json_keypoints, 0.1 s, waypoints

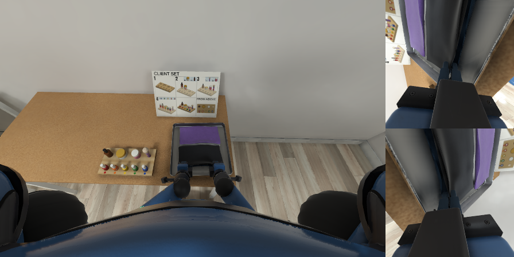R 358 -127 39, 67 1 -74, 74 2 67, 8. L 355 49 39, 67 1 -75, -75 -2 -67, 9. Base. Head 0 58. Camera 99 0 827, 53 0 -85, 0 -100 0
{"right": {"points": [278.2, -128.2, 127.9, 347.9, -127.1, 29.3, 368.7, -126.7, 48.0]}, "left": {"points": [275.1, 47.3, 128.6, 344.1, 48.4, 29.3, 366.0, 48.9, 48.9]}, "base": [0.0, 0.0, 0.000], "head": [0.000, 1.011]}

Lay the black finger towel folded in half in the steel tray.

{"right": {"points": [279.2, -127.3, 129.2, 341.8, -126.6, 24.4, 375.2, -125.9, 53.8]}, "left": {"points": [276.5, 47.5, 129.5, 339.5, 48.5, 25.1, 372.2, 49.2, 53.9]}, "base": [0.0, -0.4, 0.000], "head": [-0.015, 1.009]}
